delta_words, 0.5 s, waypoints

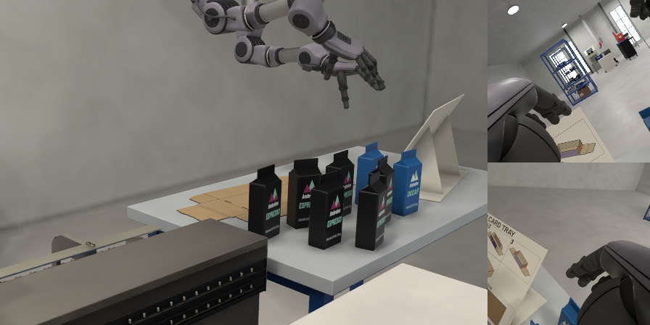R 287 187 1748, 15 90 41, 98 -10 -15, 96, tips 15 -12 123, 26 105 124, 5 106 125, -16 106 122, -40 102 103. L 362 272 1956, 42 83 -37, -70 55 45, 96, tips 15 12 123, 26 -105 124, 5 -106 125, -16 -106 122, -40 -102 103. Base. Camera 1354, 1 24 97, 100 -3 0

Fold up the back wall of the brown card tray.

R left 2 down 1 tipaway 0i500500500r500500500 L left 2 down 2 away 1 tipaway 0 B410443501
